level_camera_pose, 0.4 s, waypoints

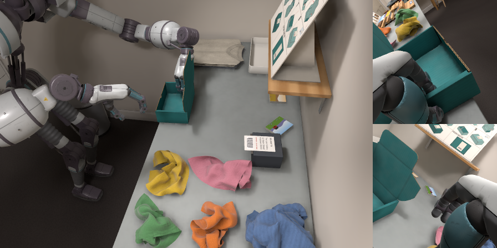R -254 698 766, 30 95 7, 93 -31 20, 62, tips 21 17 153, 30 99 155, 6 99 154. L -81 888 1134, 0 100 0, 17 0 98, 3, tips 22 -48 151, 29 -72 154, 5 -72 153. Base. Camera 1728, -5 71 70, 100 7 0
R437675441530595507593469520062t500500500i500500500m500500500 L480722534500600500517500598003t500500500i500500500m500500500 B500500500

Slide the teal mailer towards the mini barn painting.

R435668421530595497595470493062 L480722534500600501517500598000t503473488i500517493m501513493
